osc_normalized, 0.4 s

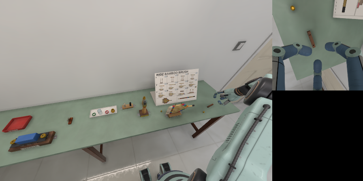R 374 -569 129, 38 -3 -93, 78 -53 33, 29, tips 0 -21 133, 23 13 146, -18 11 133. Base. Camera 54 192 698, 70 -16 -70, -22 -98 0

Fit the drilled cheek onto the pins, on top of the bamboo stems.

[-0.022, -0.173, -0.320, 0.304, -0.111, -0.284, 0.59, 0.000, 0.000, 0.000, 0.000, 0.000, 0.000, 0.000, 0.000, 0.000, 0.000, 0.000, 0.000]
